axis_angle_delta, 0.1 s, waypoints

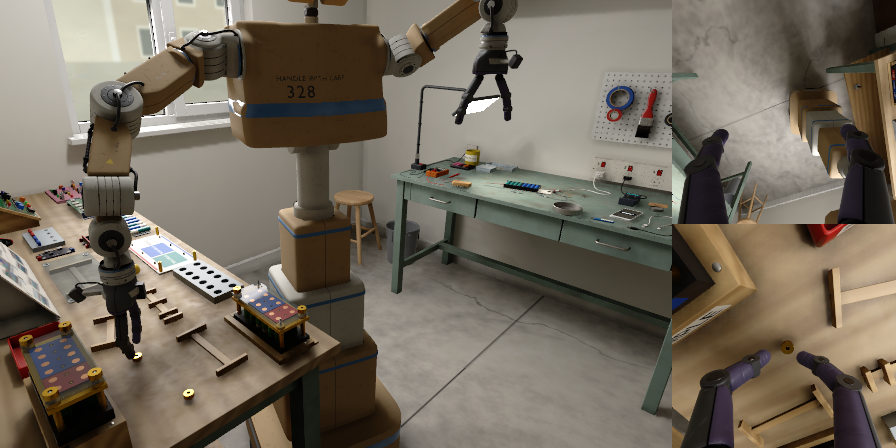R 361 -526 844, 0 0 -100, -98 22 0, 29, tips 0 -24 146, 0 22 147. L 362 303 1242, 0 0 -100, 0 -100 0, 126, tips 0 75 146, 0 -74 147. Base. Camera 1157 -441 1371, -85 38 -36, 41 91 0

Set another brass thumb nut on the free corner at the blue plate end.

right position: -0.4 0.2 -2.7; gripper: 2.9; index: 0.0 0.0 0.0
left position: 0.0 0.0 0.0; rotation: -0.62 -0.79 0.03 0.1
base: 0.0 0.0 0.0
